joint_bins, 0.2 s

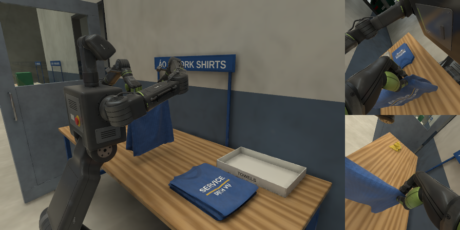R joints 103 1 -80 56 115 -74 -33, 508 130 394, 0 1 -100, 1 100 1, 3, tips 15 29 124, 21 48 125, 4 47 125, -12 47 122, -28 49 109. L joints 88 52 -49 131 119 -83 -3, 276 110 394, 0 -1 -100, -3 100 -1, 3, tips 14 -33 125, 22 -51 126, 2 -51 125, -13 -48 122, -27 -49 109. Torso joints 473. Base. Camera -290 -934 619, 61 75 -26, 77 -64 -3

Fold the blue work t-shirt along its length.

128 128 128 128 128 128 128 0 128 128 128 128 128 128 128 128 128 128 128 128 128 128 128 128 128 128 128 128 128 128 0 128 128 128 128 128 128 128 128 128 128 128 128 128 128 128 128 128 128 128
